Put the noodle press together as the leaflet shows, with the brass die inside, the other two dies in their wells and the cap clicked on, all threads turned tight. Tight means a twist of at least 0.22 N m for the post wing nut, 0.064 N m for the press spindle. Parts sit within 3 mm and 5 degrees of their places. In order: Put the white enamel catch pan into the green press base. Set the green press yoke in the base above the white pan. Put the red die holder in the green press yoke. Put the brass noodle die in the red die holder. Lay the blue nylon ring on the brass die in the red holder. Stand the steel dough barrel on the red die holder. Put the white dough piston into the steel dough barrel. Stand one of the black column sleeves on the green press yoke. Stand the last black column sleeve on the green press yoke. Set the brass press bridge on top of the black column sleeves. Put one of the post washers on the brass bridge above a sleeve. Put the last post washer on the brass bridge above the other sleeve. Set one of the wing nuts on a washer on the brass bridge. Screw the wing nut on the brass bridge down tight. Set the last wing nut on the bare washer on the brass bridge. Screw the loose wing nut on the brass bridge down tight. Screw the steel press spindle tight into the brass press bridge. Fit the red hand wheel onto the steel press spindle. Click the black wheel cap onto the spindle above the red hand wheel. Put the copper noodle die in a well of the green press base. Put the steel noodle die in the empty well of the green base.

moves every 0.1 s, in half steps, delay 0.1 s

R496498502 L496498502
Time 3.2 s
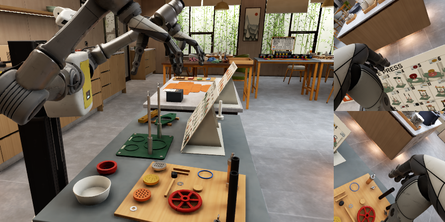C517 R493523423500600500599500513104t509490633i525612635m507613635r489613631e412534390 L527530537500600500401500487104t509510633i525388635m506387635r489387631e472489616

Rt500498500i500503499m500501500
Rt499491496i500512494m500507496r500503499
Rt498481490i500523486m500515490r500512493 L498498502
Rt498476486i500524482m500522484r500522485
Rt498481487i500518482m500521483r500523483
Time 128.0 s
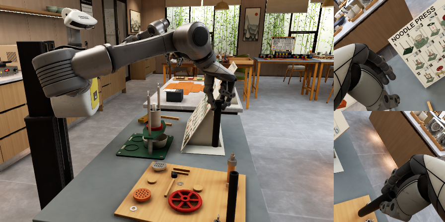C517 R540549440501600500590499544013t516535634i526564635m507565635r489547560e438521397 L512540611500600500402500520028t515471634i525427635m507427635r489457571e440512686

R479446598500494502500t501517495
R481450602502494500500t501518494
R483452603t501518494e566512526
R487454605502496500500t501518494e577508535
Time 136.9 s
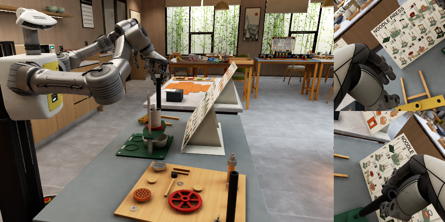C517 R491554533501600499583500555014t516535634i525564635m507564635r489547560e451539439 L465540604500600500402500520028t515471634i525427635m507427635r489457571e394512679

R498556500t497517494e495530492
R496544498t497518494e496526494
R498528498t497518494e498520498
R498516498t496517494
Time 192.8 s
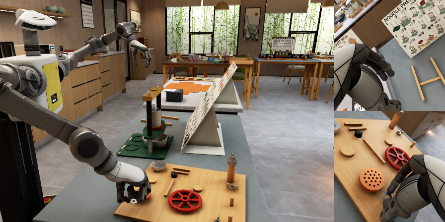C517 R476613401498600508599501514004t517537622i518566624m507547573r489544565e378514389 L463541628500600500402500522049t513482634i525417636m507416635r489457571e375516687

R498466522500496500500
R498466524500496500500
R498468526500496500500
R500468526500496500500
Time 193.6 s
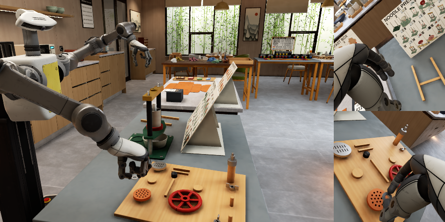C517 R476599412498600509598500520004t517537622i518566624m507548573r489544565e376506392 L463541628500600500402500522049t513482634i525417636m507416635r489457571e375516687

R498470526502496500500
R498470526502494500500
R500470526500494500500
R500470526500496500500
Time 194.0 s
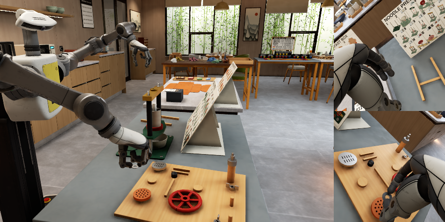C517 R476594417498600510597500524004t517537622i518566624m507548573r489544565e375503393 L463541628500600500402500522049t513482634i525417636m507416635r489457571e375516687

R500470528502496500500
R498470528502494498500
R498470526500494498500
R500468526500496500500
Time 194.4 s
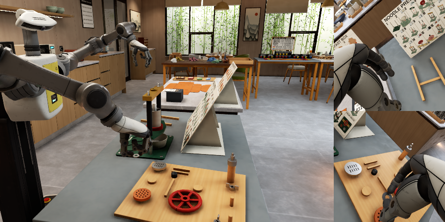C517 R476588423498600510596499527004t517537622i518566624m507548573r489544565e374501394 L463541628500600500402500522049t513482634i525417636m507416635r489457571e375516687

R500468526500496500500e500508496
R500470526502494500500
R500470524502494500500
R500468524500494500500
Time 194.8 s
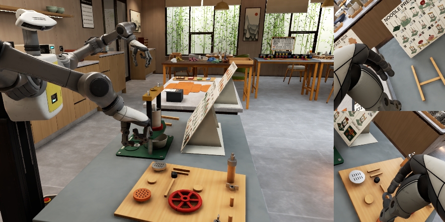C517 R477581429498599510595499530004t517537622i518566624m507548573r489544565e374501394 L463541629500600500402500522049t513482634i525417636m507416635r489457571e375516687

R500466524500494500500
R500468524
R500468524502496500500
R500468522502494500500
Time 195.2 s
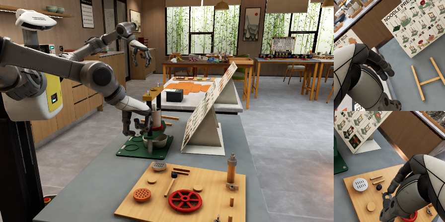C517 R477575434497599510594499534004t517537622i518566624m507548573r489544565e374501394 L463541629500600500402500522049t513482634i525417636m507416635r489457571e375516687

R500466522500494500500
R502466522500494500500
R502466522502494500500
R501466520502494500500
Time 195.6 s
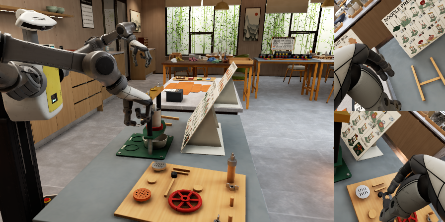C517 R478567439497599511592499538004t517537622i518566624m507548573r489544565e374503393 L463541629500600500402500522049t513482634i525417636m507416635r489457571e375516687

R501464520500494500500
R501466520500496500500
R501466520500496500500
R501466520502494500500
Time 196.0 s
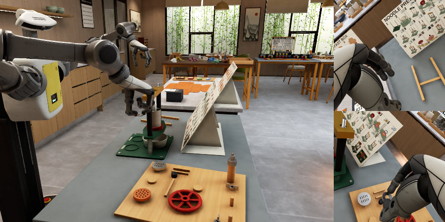C517 R478560444497599511591499542004t517537622i518566624m507548573r489544565e376505392 L463541629500600500402500522049t513482634i525417636m507416635r489457571e375516687

R502468522502494500500
R504468524500496500500
R504468524500496500500
R502472526500496500500
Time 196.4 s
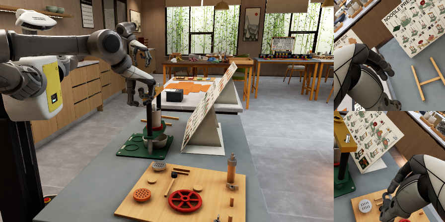C517 R480553449496599511589498545004t517537622i518566624m507548573r489544565e381510391 L463541629500600500402500522049t513482634i525417636m507416635r489457571e375516687

R502474528500494500500
R502476532
R502478534502496500500
R500482536502494498500
